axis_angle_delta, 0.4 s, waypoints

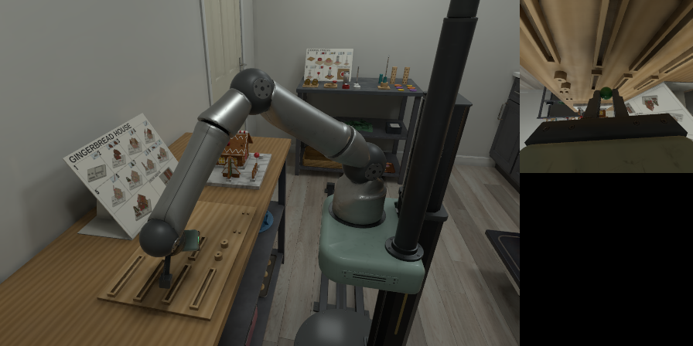R 492 236 66, 19 -69 -70, 96 28 -1, 21. Base. Camera 141 827 620, 20 -86 -47, -98 -22 -2

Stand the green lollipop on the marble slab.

position: -1.8 -12.0 3.0; rotation: 0.60 0.32 -0.74 23.7; gripper: 0.0
base: 0.0 0.0 0.0
